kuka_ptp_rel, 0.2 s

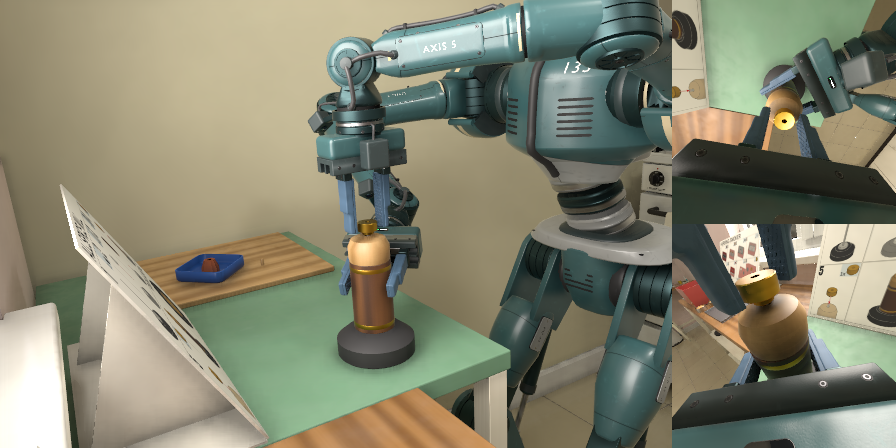R joints 89 23 -118 101 -16 -40 -65, 560 54 958, 75 61 -26, 63 -78 -1, 56. L joints 110 10 -109 65 115 -85 135, 547 42 1046, 0 -1 -100, -99 10 0, 38. Torso joints 395. Base. Camera 966 655 1247, -50 -83 -26, -84 53 -9

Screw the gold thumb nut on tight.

R: GRIP(39.6)
L: PTP_REL {A1 0.01, A2 0.01, A3 0.00, A4 -0.02, A5 0.00, A6 -0.04, A7 0.21}
L: GRIP(12.3)
